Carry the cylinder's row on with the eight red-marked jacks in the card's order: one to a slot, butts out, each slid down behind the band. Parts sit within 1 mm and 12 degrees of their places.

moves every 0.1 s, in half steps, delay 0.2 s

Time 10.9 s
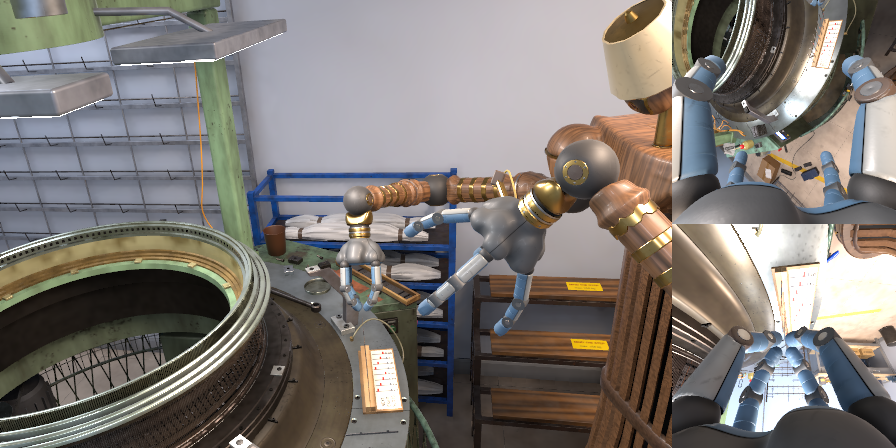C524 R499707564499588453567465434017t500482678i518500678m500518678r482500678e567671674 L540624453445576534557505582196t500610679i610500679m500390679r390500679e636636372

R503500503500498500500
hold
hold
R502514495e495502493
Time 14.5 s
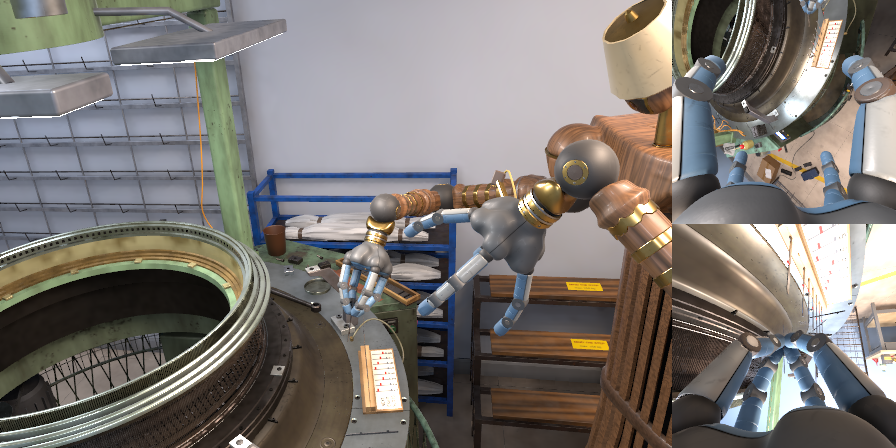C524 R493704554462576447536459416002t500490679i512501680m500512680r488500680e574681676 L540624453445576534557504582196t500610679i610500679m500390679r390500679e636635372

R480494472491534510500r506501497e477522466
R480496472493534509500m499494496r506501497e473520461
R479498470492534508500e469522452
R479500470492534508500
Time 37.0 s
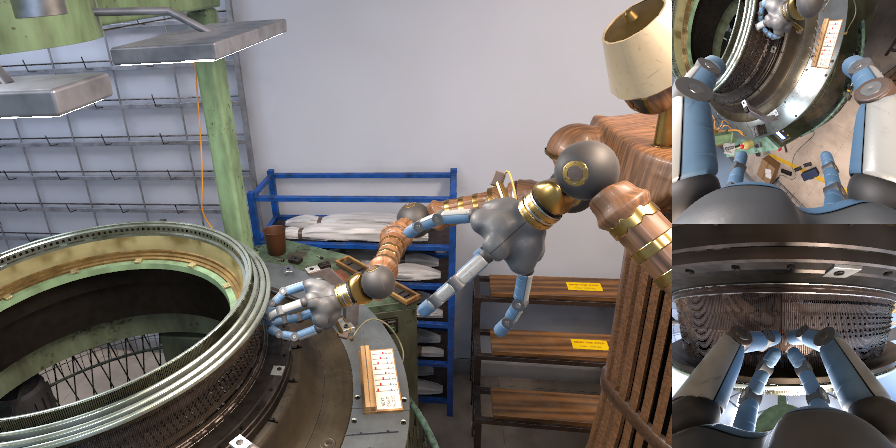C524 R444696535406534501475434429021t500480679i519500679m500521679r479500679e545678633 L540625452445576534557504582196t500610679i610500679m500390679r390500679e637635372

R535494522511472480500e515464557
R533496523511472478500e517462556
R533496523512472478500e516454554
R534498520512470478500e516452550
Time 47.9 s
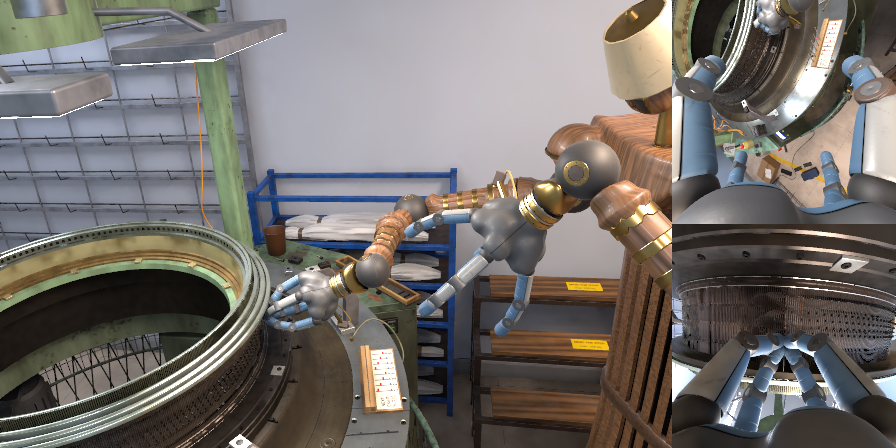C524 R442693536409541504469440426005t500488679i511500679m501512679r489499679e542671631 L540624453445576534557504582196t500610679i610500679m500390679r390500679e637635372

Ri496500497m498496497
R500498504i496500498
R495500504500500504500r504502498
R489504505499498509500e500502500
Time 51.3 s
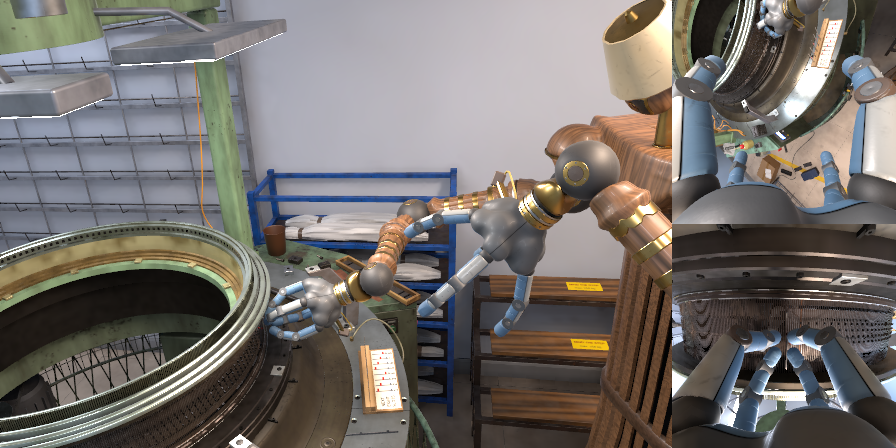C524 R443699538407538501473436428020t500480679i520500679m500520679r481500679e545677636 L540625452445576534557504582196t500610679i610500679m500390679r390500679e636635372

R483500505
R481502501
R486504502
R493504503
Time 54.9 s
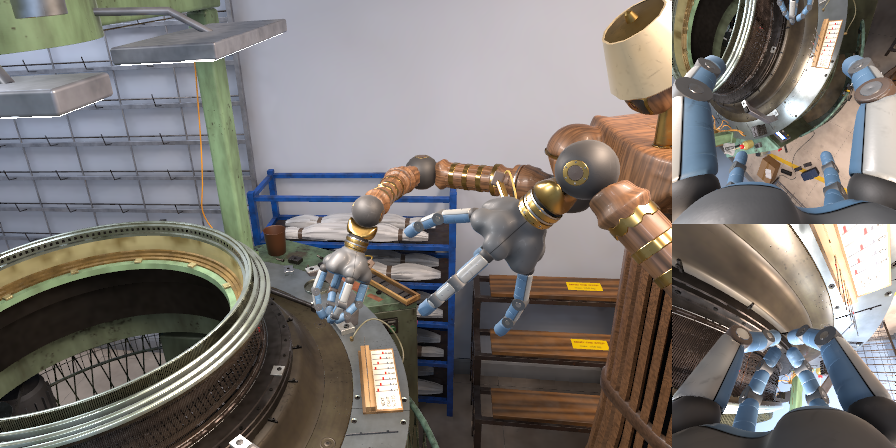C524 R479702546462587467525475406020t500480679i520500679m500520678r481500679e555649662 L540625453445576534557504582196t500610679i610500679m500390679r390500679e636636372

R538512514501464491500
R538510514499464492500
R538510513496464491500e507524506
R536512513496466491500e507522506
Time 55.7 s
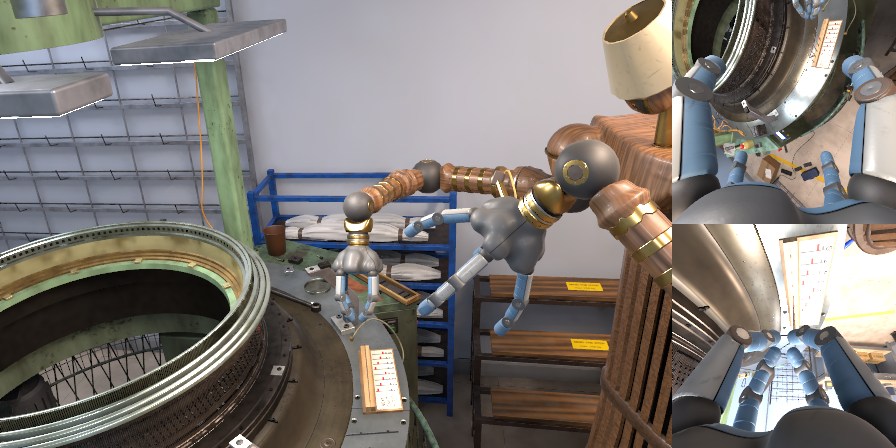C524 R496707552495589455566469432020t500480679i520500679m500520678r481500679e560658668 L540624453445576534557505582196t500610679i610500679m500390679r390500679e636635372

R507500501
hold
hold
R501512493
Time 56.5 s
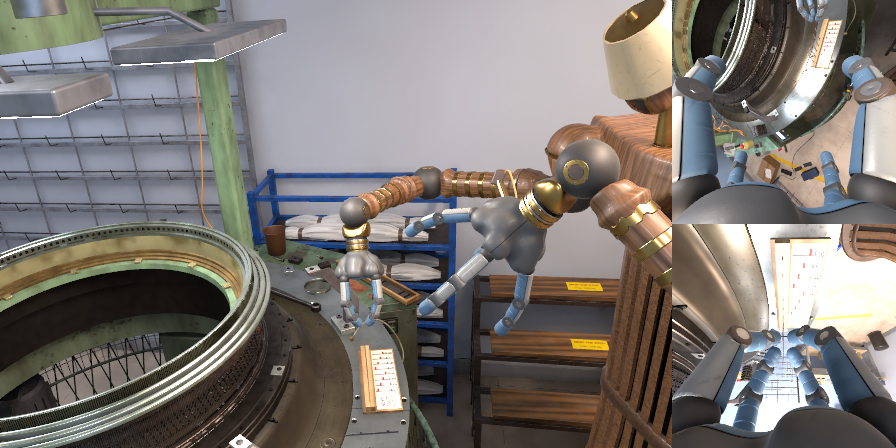C524 R499711550502588453571466439020t500480679i520500679m500520678r481500679e560663667 L540624453445576534557505582196t500610679i610500679m500390679r390500679e636635372

R504544494t500503500i497500500m500498500r503500500
R502528499t500505500i494500500m500496500r505500500
R503516501t500505500r505500500
Rt500505500i494500499m500495500r506500499
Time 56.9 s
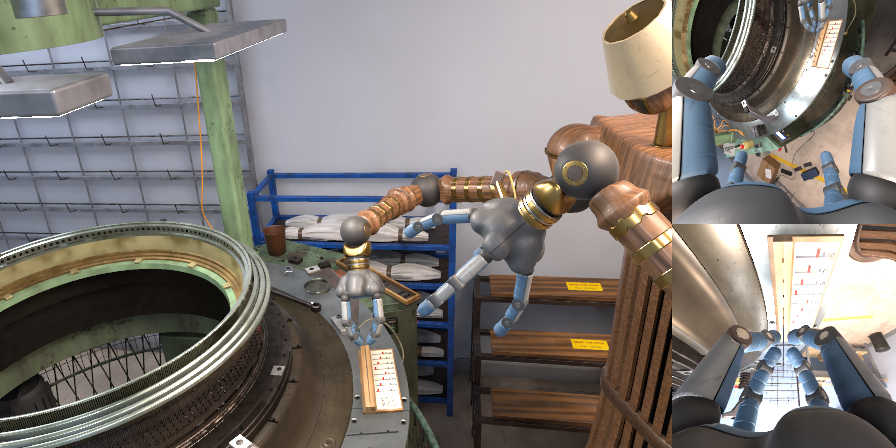C524 R499723547502588453571466438020t500481679i520500679m500520679r481500679e559668665 L540625453445576534557504582196t500610679i610500679m500390679r390500679e636635372

Rt500505500i494500499m500495500r506500499
R503498501t500505500i494500500m500495500r505500500
Rt500505500i495500500m500495500r505500500
Rt500506499i494500499m500500499r500500499
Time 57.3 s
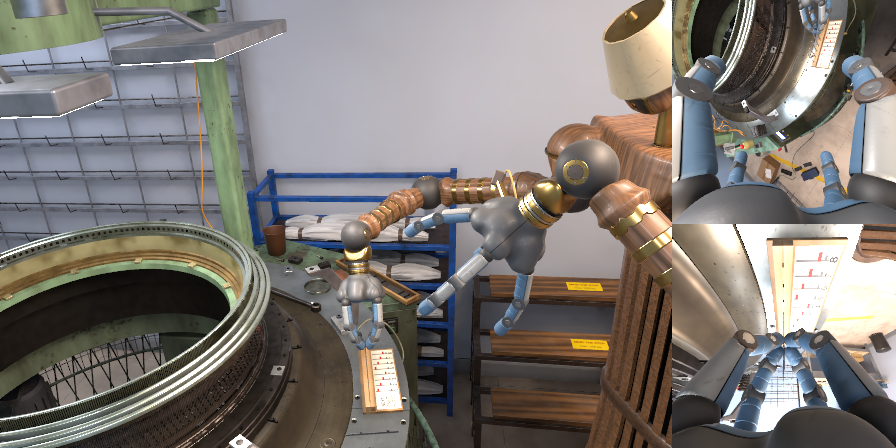C524 R499725547502588453571466438008t500487679i513500679m500515679r487500679e559669665 L540624453445576534557505582196t500610679i610500679m500390679r390500679e636635372

Rt500503498i496500498m500496498r504500498
Rt500504497i494499496m500494496r506500496
R503494501t500505497i493499496m500492497r508500497
R503486501
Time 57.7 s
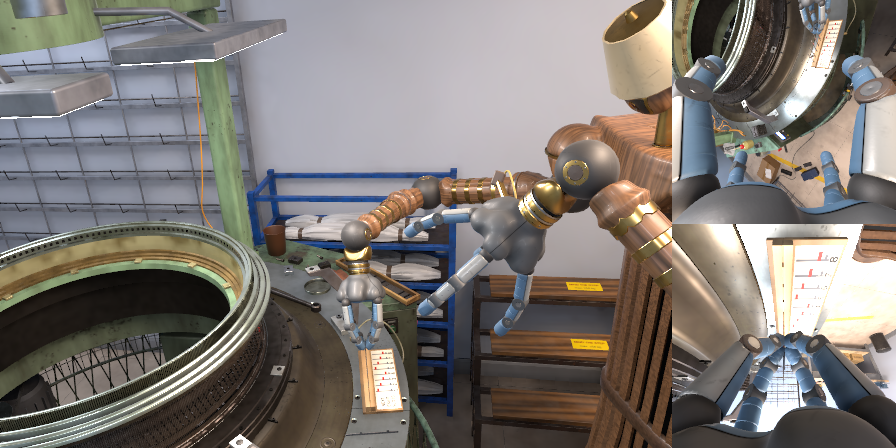C524 R499725547502588453571466438005t500489680i511501680m500514680r487500680e559669665 L540624453445576534557504582196t500610679i610500679m500390679r390500679e636635372

R503472501r507500497
R503458501
R503452501e492474497
R503452501e492472497
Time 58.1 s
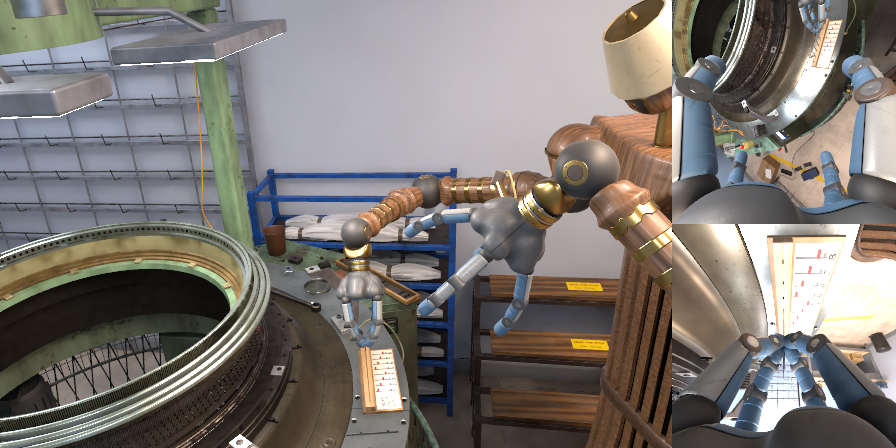C524 R499722547502588453571466438004t500489680i511501680m500513680r489500680e559668665 L540624453445576534557504582196t500610679i610500679m500390679r390500679e636635372

R503460501498506501500e499484503
R505472502493516503500e510496513
R503476503490524506500t500504497
R499476503488530507500
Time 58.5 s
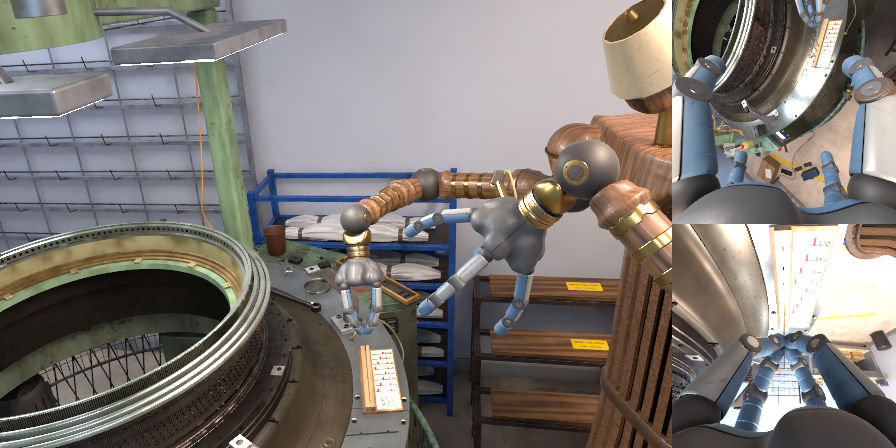C524 R499712547500588453570466437004t500489680i511501680m500513680r489500680e558663665 L540624453445576534557505582196t500610679i610500679m500390679r390500679e637635372

R497478499488532507500
R495482498489532509500i494500497
R490484498487530510500
R488484496487530510500r506501497e514508512
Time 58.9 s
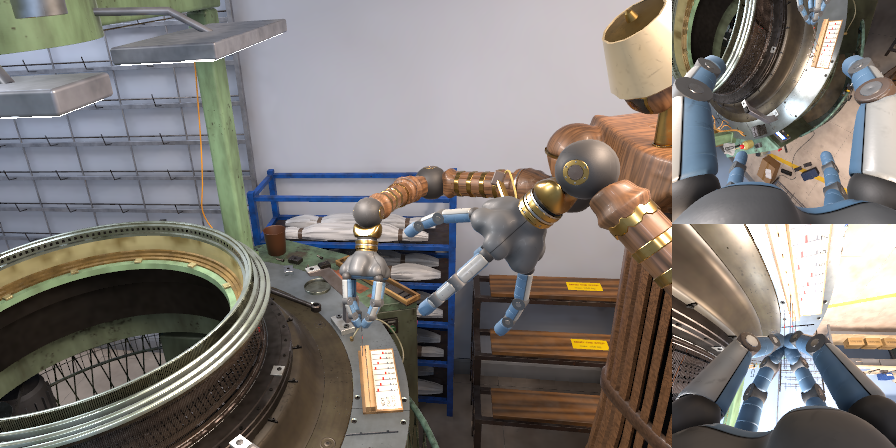C524 R498707546485584447557464426004t500489679i511500680m500513680r489500680e563663671 L540624453445576534557504582196t500610679i610500679m500390679r390500679e637635372

R486486493489532511500
R484488493491532510500
R484490492490532508500i494501497
R482490492491532510500
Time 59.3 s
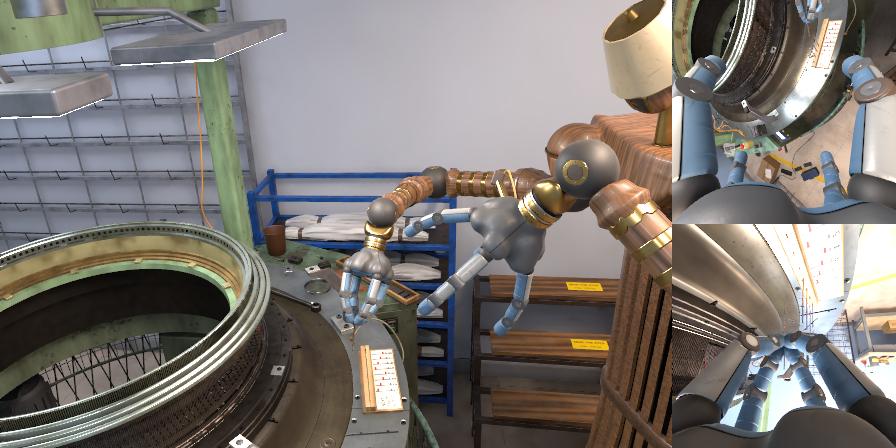C524 R494704545466577446541460418004t500489679i511500680m500513680r489500680e567665674 L540624453445576534557505582196t500610679i610500679m500390679r390500679e636635372

R479492491491534510500
R479494491493534509500
R480496489492534508500e478524468
R480496489492534508500t500504498
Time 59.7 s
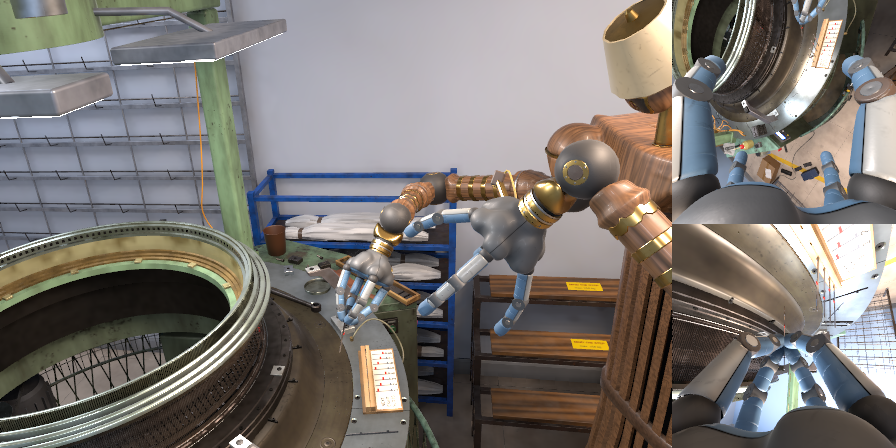C524 R489702543449571452522456413004t500489679i511501680m500513680r489500680e566670672 L540624453445576534557505582196t500610679i610500679m500390679r390500679e636635372

R478498489495534509500i495500497
R480498489494534507500r505501497
R483500490494534507500
R483502490496534506500
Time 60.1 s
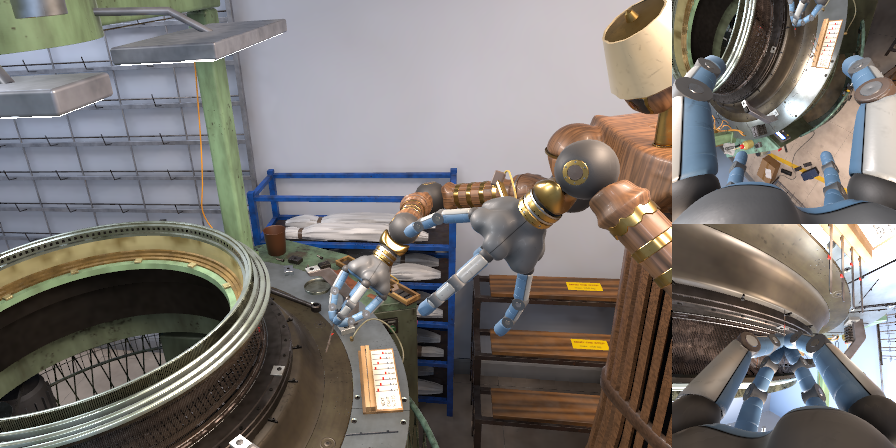C524 R483701541434565463502452412005t500489679i511501680m500513680r489500680e561676665 L540624453445576534557504582196t500610679i610500679m500390679r390500679e636635372

R484502492495536504500e467516440
R485502491493536505500m499494497e469514439
R490502491495534504500e470514439
R495502493494532502500i495501497r505502497e474512442
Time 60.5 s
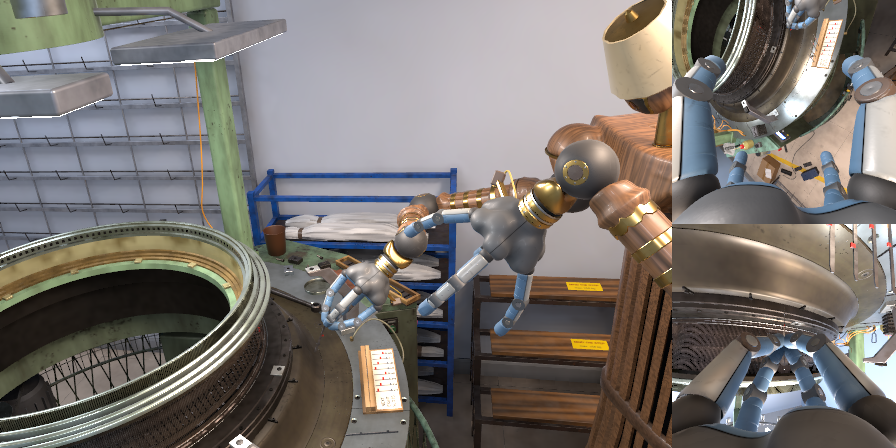C524 R478701539424562479481448417004t500489679i511501680m500513680r488500680e555680653 L540624453445576534557505582196t500610679i610500679m500390679r390500679e636635372

R498502496494528502500
R499502498496522502500
R501500502498516501500
R503500503
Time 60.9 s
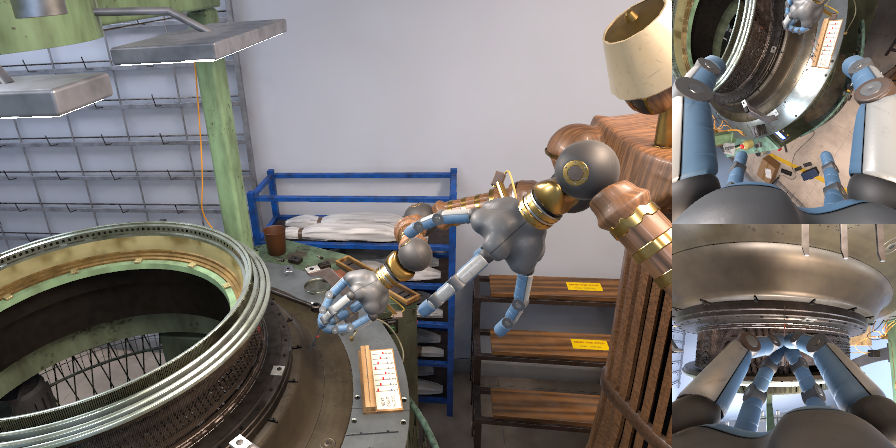C524 R476702538420559495463444426004t500489679i511501679m500513680r488500679e550683642 L540625453445576534557504582196t500610679i610500679m500390679r390500679e636635372

Rt500503498
hold
hold
hold
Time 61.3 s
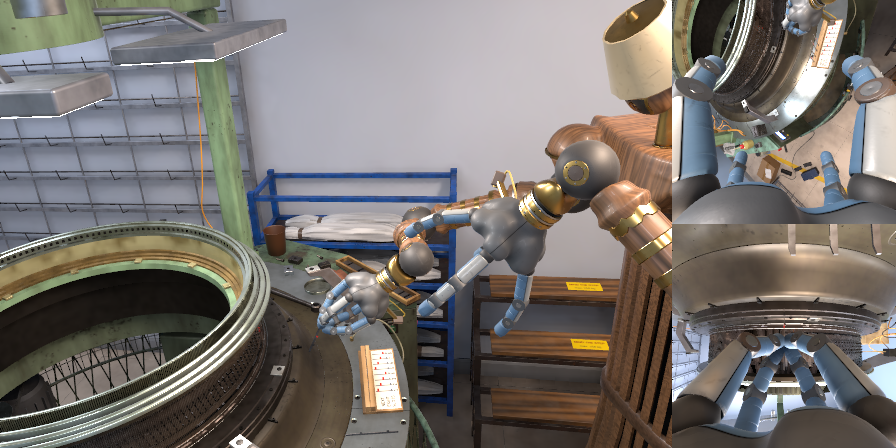C524 R476702538419559500458443429004t500489679i511501679m500513680r488500679e549684638 L540625453445576534557504582196t500610679i610500679m500390679r390500679e636635372

R479488502
R455476501
R436468503501500502500e484468487
R422466504m499495497e482464483
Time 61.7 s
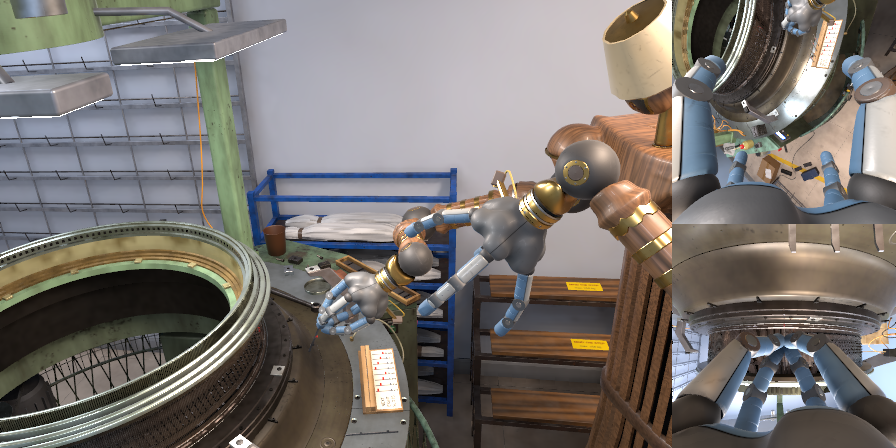C524 R474701538419559500458443429004t500489679i511501679m500513680r488500679e548683638 L540624453445576534557504582196t500610679i610500679m500390679r390500679e636635372

R421468502501500502500e483470479
R430476503t500503498i495500497e485476478
R446484505
R460488503
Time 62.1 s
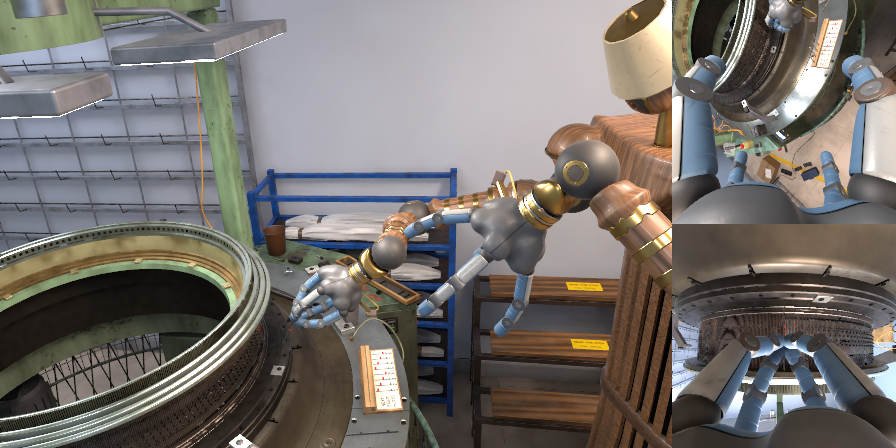C524 R457695537419559501458444429005t500489679i511501679m500513680r488500679e545676634 L540625453445576534557504582196t500610679i610500679m500390679r390500679e636635372

R474494504497498503500
R483498505495498504500
R489500505494496507500
R493498505495496509500
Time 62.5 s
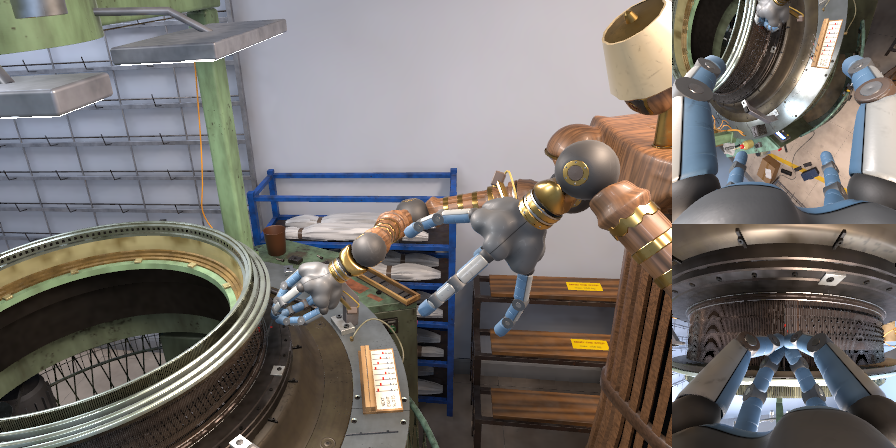C524 R447693537419558500459443429005t500489679i511501679m500513679r488500679e543674632 L540625453445576534557504582196t500610679i610500679m500390679r390500679e636635372

R495498504499500509500
R498498501502502510500
R498498501505502511500
R498498501507502512500
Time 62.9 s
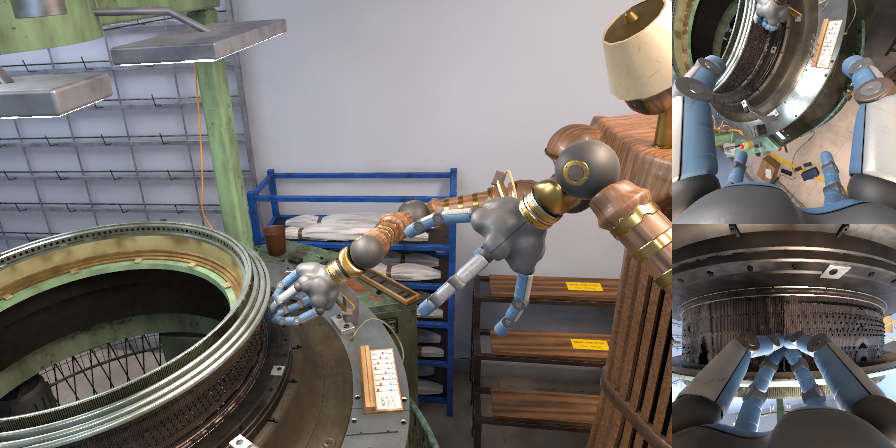C524 R444693538416554498463439430005t500489679i511501679m500513679r488500679e544676633 L540624453445576534557504582196t500610679i610500679m500390679r390500679e636635372

R498498501507504512500
R496498502506502510500
R495500504500500511500i496501497e502504499
R494500507493498509500
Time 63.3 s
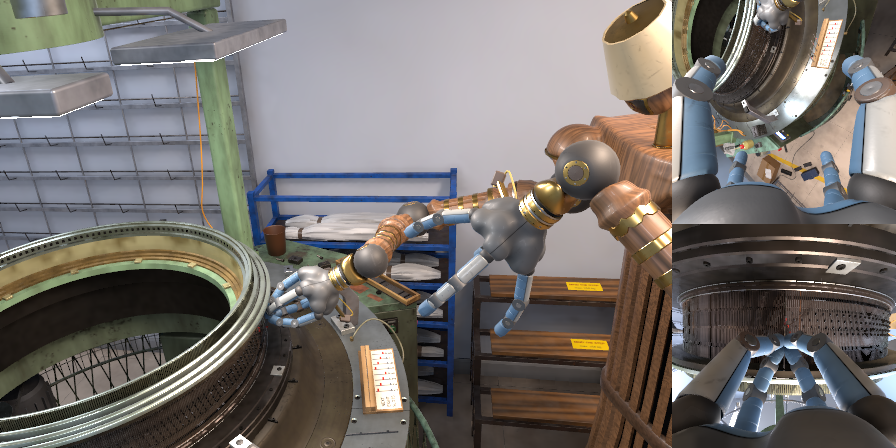C524 R443692537411546502467439428005t500489679i511501679m500513679r488500679e544677632 L540625453445576534557504582196t500610679i610500679m500390679r390500679e636635372

R496500506
R498498505m498495497
Ri495500498
hold
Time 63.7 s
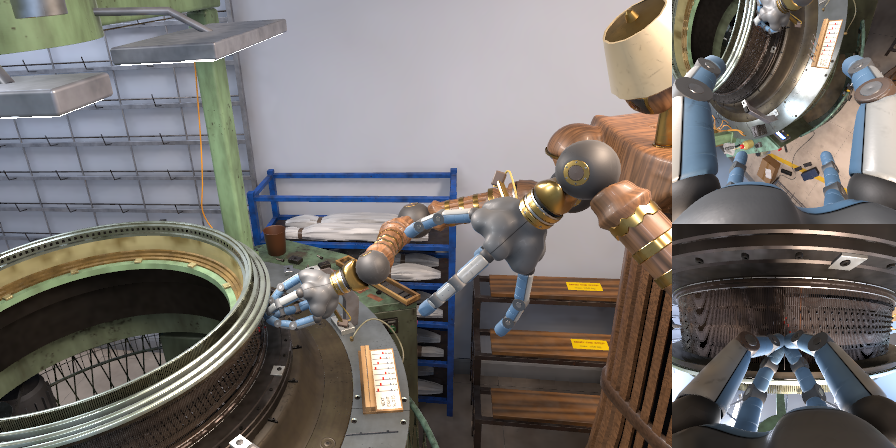C524 R442693537409541500471436428004t500489679i512501679m501512679r489500679e545679633 L540624453445576534557504582196t500610679i610500679m500390679r390500679e637635372

R499496503498500501500
R493500505498500505500t500503498
R487504505499500509500
R484508504499500509500
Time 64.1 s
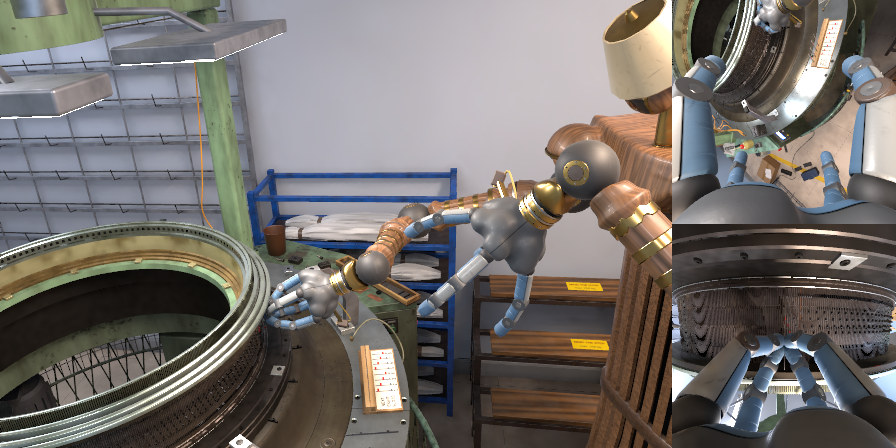C524 R442693537409541500471436429004t500488679i512500679m501512679r489500679e545679633 L540625452445576534557504582196t500610679i610500679m500390679r390500679e637635372

R486508503499500509500i496501497
R489510505t500503498
R491512504499500503500m497496497
Rt500499499i500500499m498499498r501502498
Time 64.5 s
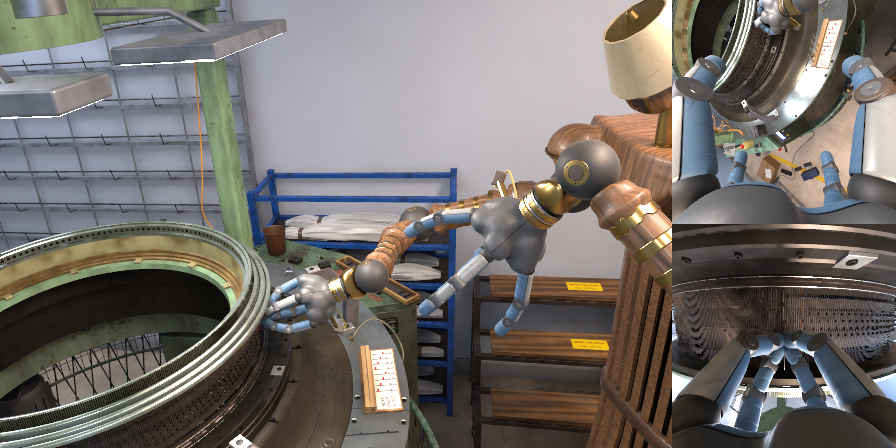C524 R439695537406534500476434429004t500488679i511500679m501512679r489500679e546682633 L540624453445576534557504582196t500610679i610500679m500390679r390500679e636635372

Rt500494500i506500500m498505499r494502499
Rt500490500i511500501m498508500r490502500
Rm498509501r490502501
R502496504m499508502
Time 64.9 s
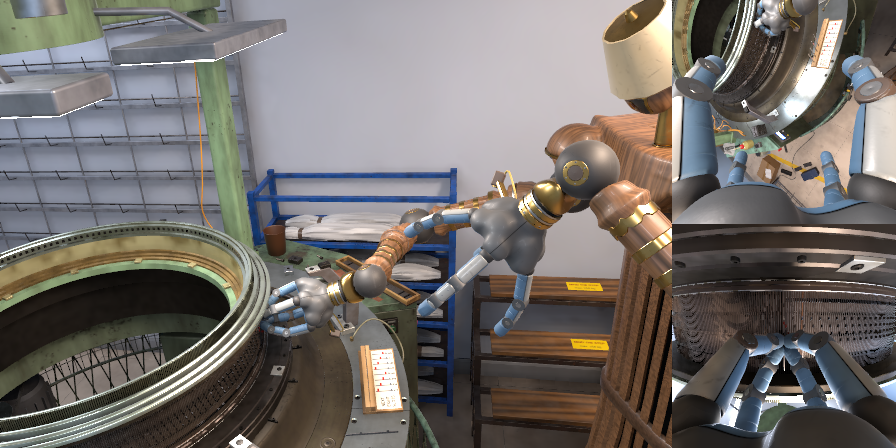C524 R438697537406533500477434429007t500487678i513500678m500513678r487500678e546683633 L540625453445576534557504582196t500610679i610500679m500390679r390500679e637635372

Rt500499501i502500501m499506502r493501502
R500494506
R504494505i499500500m499504502
R515494505498500496500t500501499e496490502
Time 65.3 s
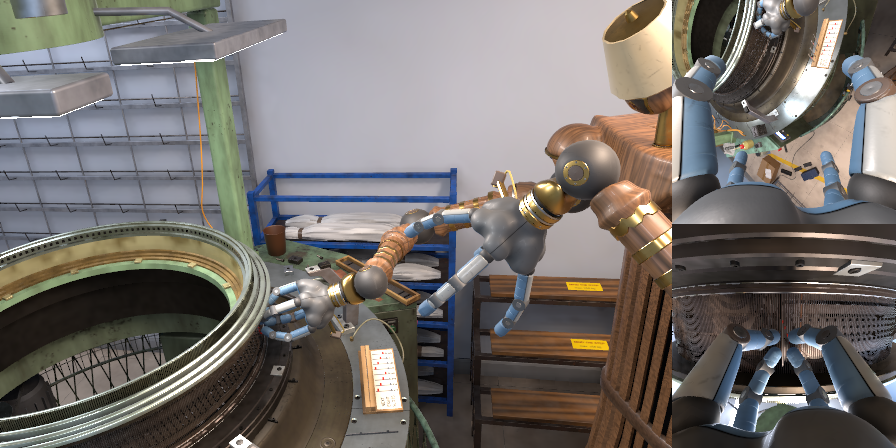C524 R438697537405532500477433429022t500478678i522500679m500520678r481500678e547684633 L540624453445576534557504582196t500610679i610500679m500390679r390500679e637635372

R524494505500500496500t500501500m499502501r498501501
R519498505t500501500m500499500r500500501
Ri499500499m500498499r502500499
Rt500501500i498500499m501497499r503499499
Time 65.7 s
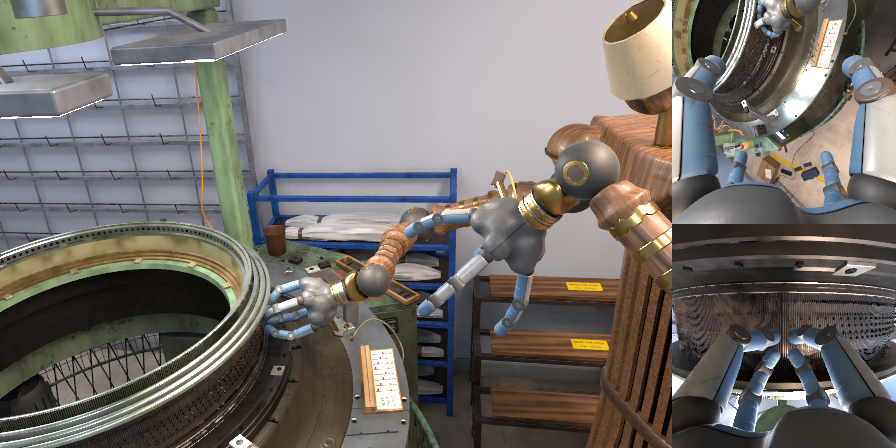C524 R441697537406534500477434429024t500479678i521500679m499523680r477501679e547683634 L540625453445576534557504582196t500610679i610500679m500390679r390500679e636635372

hold
R508498503
R529496503m500499500r501500500
R549496504499498498500
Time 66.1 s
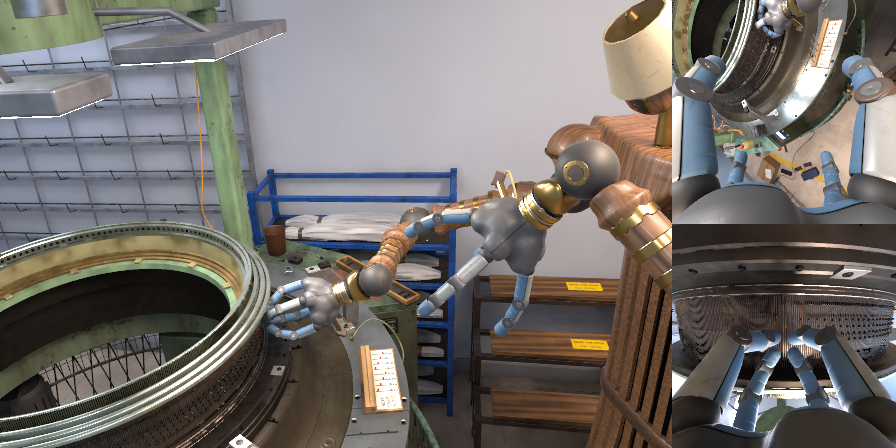C524 R442697537406534500476434429020t500480679i520500679m500520679r479500679e547683634 L540625453445576534557504582196t500610679i610500679m500390679r390500679e636635372

R550496505504488490500
R540496507510478483500
R534496510511474480500e507462543
R534496508511472478500e505452543
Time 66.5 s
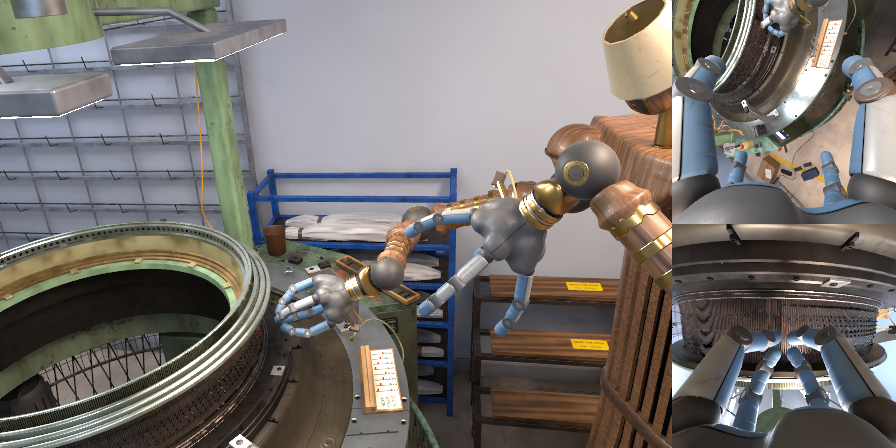C524 R451697538408539495477437426020t500480679i520500678m500520679r480500679e549684638 L540624453445576534557504582196t500610679i610500679m500390679r390500679e637635372

R535496507512472478500
R535498507513472479500
R535498507513470479500
R535498505513470479500
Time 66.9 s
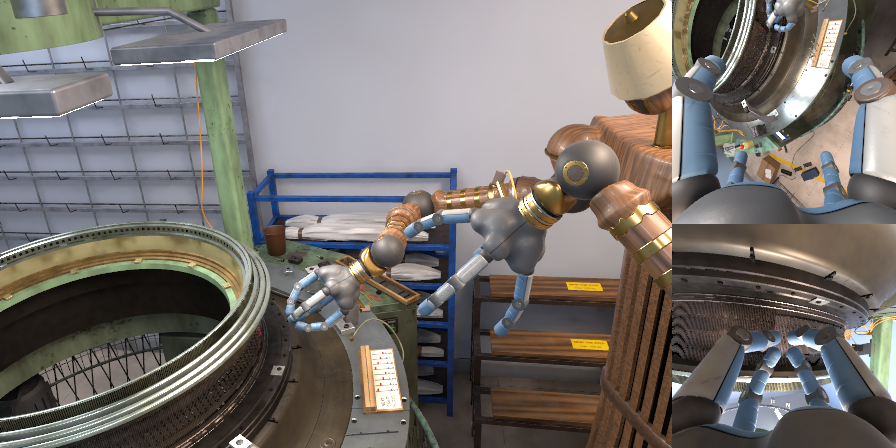C524 R459697538418553481485448416020t500480679i520500678m500520679r480500679e550675648 L540625453445576534557504582196t500610679i610500679m500390679r390500679e636636372

R535498507514470481500
R535500507514470481500
R535502505512470482500
R535502505513468484500
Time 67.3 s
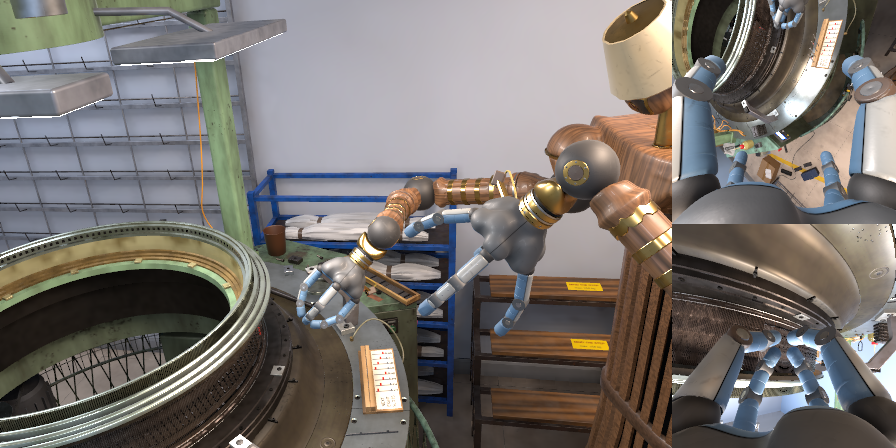C524 R466697539431567471498458409020t500480679i520500678m500520679r480500679e552666655 L540624453445576534557504582196t500610679i610500679m500390679r390500679e636636372

R535502505514468486500e503460512
R535504505512468486500
R536506504512466486500
R537508506510466487500
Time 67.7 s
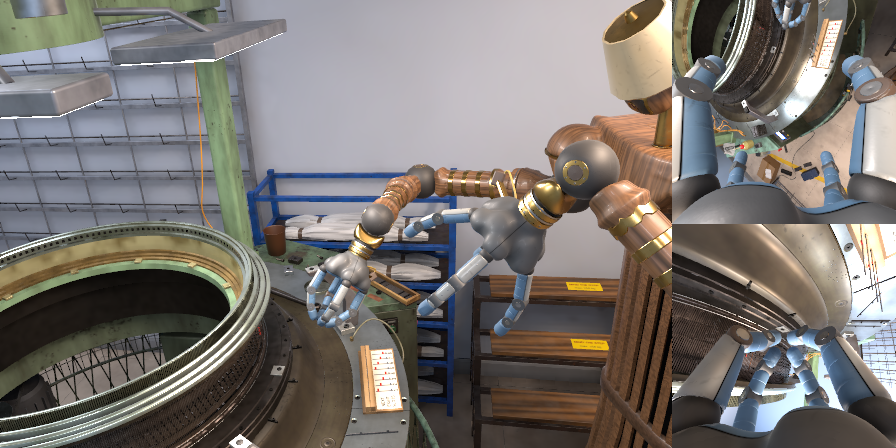C524 R474699539447577464516467407020t500480679i519500678m500520679r480500679e553657660 L540624453445576534557504582196t500610679i610500679m500390679r390500679e636636372

R536508504508466488500
R536510504508466488500
R536510504506466489500
R538512504504466490500
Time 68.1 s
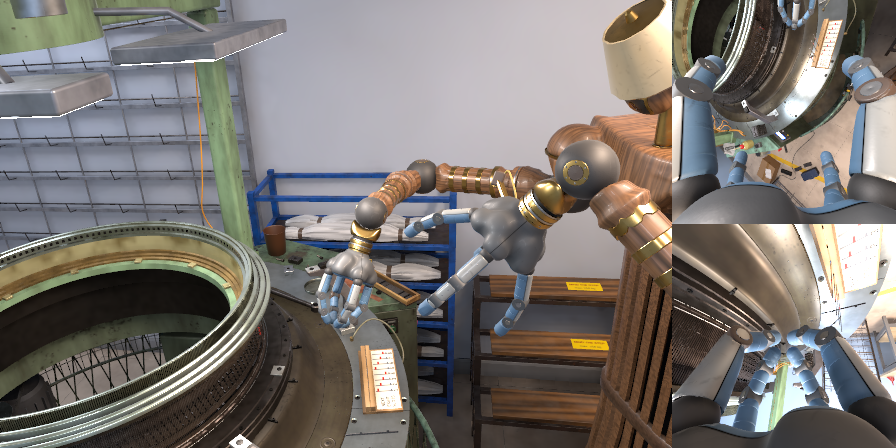C524 R483701539465584458537471412020t500480679i519500678m500520679r480500679e555654662 L540624453445576534557504582196t500610679i610500679m500390679r390500679e636636372

R538514502504466490500e498512496
R536516503502466488500e494508490
R536516503502466488500e493514488
R533514501500468489500e492518486
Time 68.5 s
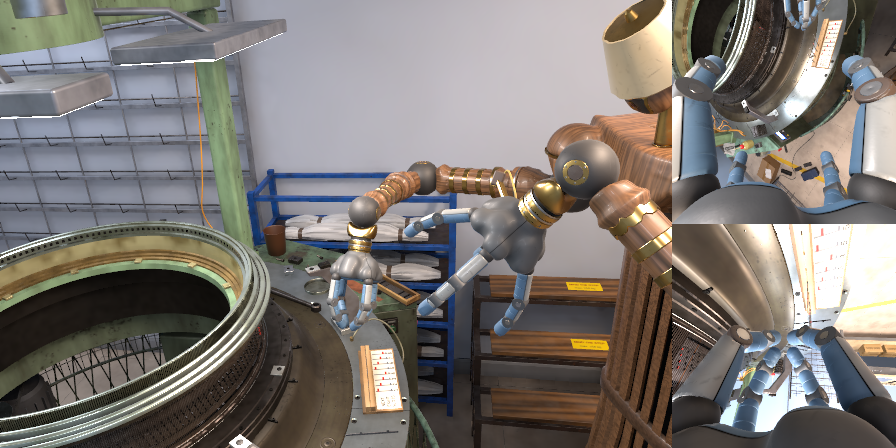C524 R491704540483587454557471423020t500480679i519500678m500520679r480500679e555656662 L540624453445576534557505582196t500610679i610500679m500390679r390500679e636635372

R529512501501474491500e492516486
R520510502501482493500
R513504501500490496500
hold
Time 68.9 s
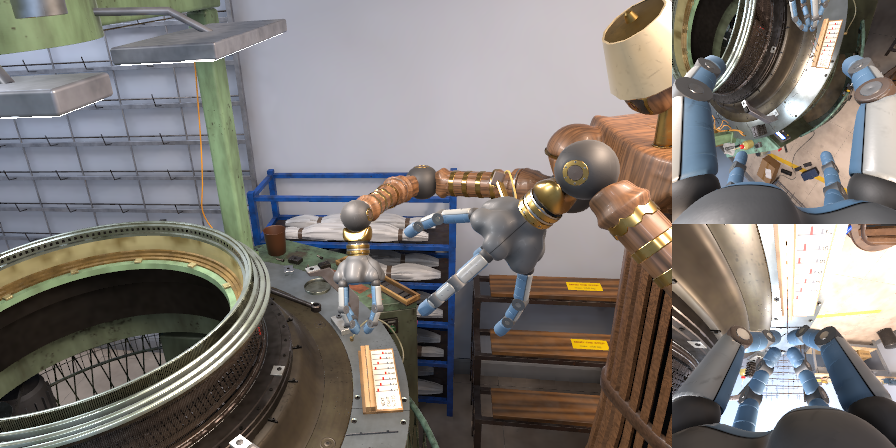C524 R498708540499588453570467437020t500480679i519500678m500520679r480500679e555659661 L540625453445576534557504582196t500610679i610500679m500390679r390500679e636635372

hold
hold
R501514491
R502532478
R503550471
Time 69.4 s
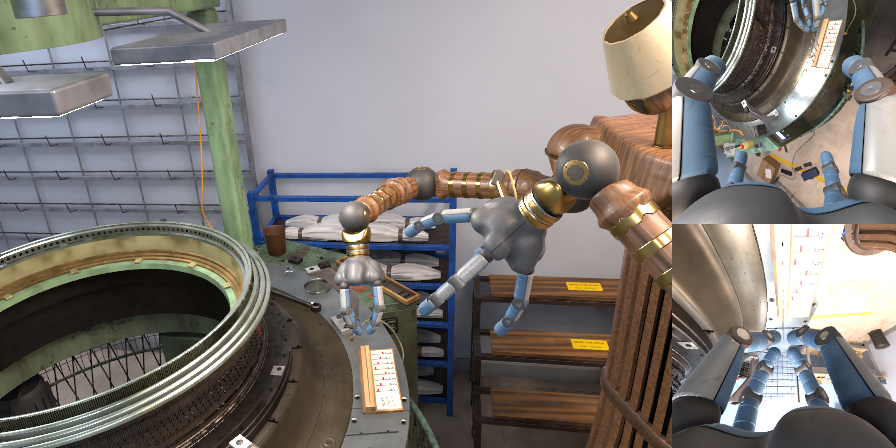C524 R499708540502588453571466439020t500480679i519500678m500520679r480500679e554660660 L540624453445576534557504582196t500610679i610500679m500390679r390500679e636635372

R503558471e490530476
R502556480e492522480
R502546490t500503500i498500500m500497500r503500500e497524486
R502532499t500505500i496500500m500495500r505500500
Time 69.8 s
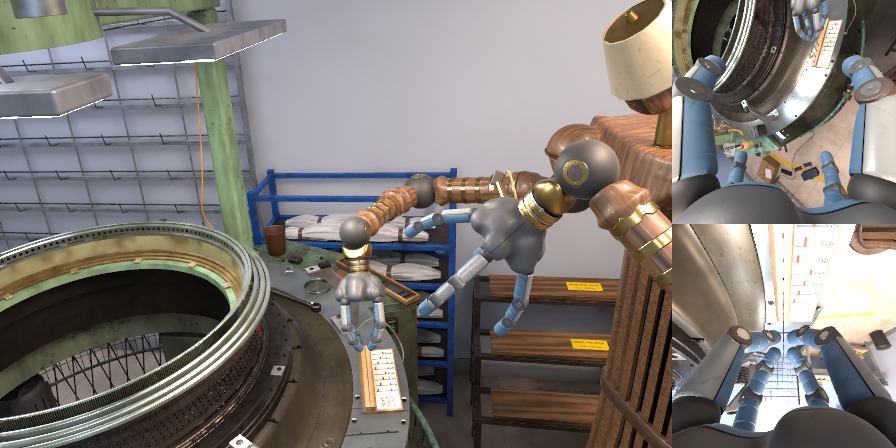C524 R499718534502588453571466439020t500480679i519500678m500520679r480500679e552665656 L540624453445576534557504582196t500610679i610500679m500390679r390500679e636635372

R503518503t500505500m500495500r505500500
Rt500505500i496500500m500494500r506500500
Rt500505500i495500500m500494500r506500500
Rt500505500m500494500r506500500
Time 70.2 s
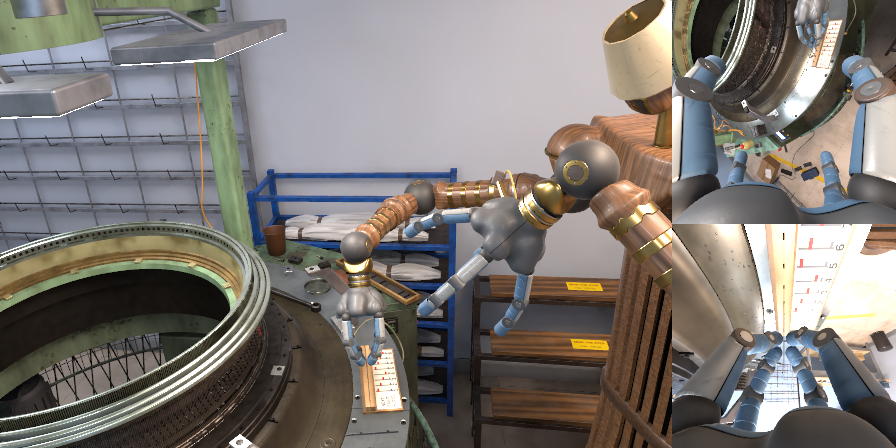C524 R499726532502588453571466439012t500485679i517500679m500516679r483500679e552669655 L540624453445576534557504582196t500610679i610500679m500390679r390500679e636635372

Rt500505500i495500500r504500499
Rt500506500i494500500m500499499r501500499
Ri494500499
Rt500504498m500496498r504500498
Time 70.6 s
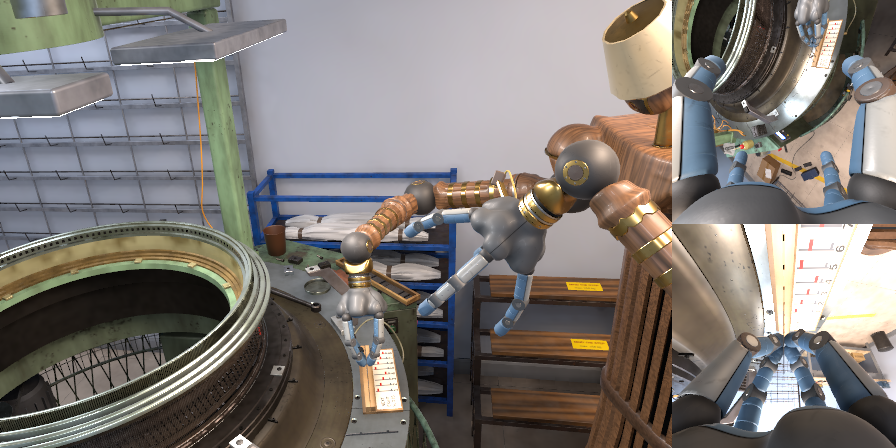C524 R499727532502588453571466439004t500489680i514500679m500512681r487500680e552669655 L540624453445576534557504582196t500610679i610500679m500390679r390500679e636635372

R503490501t500505496i493499496m500490496r509499496
R503480501t500505496m500490496
R503464503
R503452503
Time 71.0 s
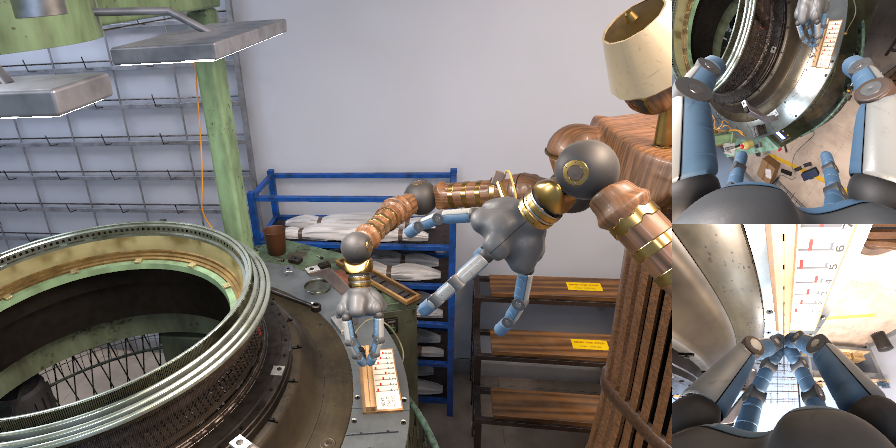C524 R499726532502588453571466439002t500491680i512501681m500512680r487501680e552669655 L540624453445576534557504582196t500610679i610500679m500390679r390500679e636635372

R503446501i494500496r507500496e492468497
R503446501500502500500
R503456503496510502500t500505497
R503472503492520506500m499493496
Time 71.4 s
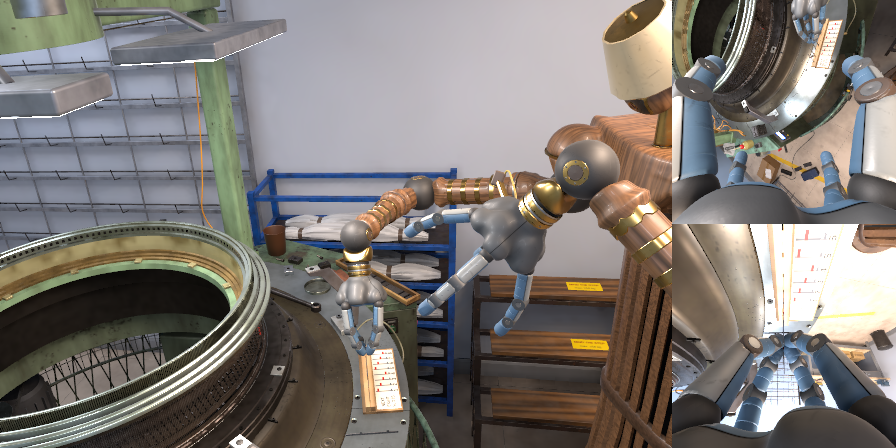C524 R499717532502588453571466438001t500490680i512500680m500511680r488500680e551664655 L540624453445576534557504582196t500610679i610500679m500390679r390500679e636635372

R500478506488528507500r507501497
R499478507486530508500i494501497e521504530
R495480509487532510500
R492482508489532509500
